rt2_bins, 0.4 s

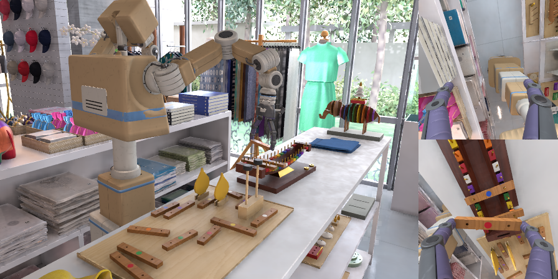R 283 -502 165, -9 3 -99, -34 -94 0, 116, tips 0 -67 147, 0 66 147. L 332 240 255, 0 0 -100, 0 -100 0, 126, tips 0 75 146, 0 -74 147. Base. Camera -756 -1220 498, 70 67 -25, 69 -72 1

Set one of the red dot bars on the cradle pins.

0 195 121 108 130 129 182 51 128 128 128 128 128 128 128 128 128 128 128 128 0 128 128 128 128 128 128 128 128 128
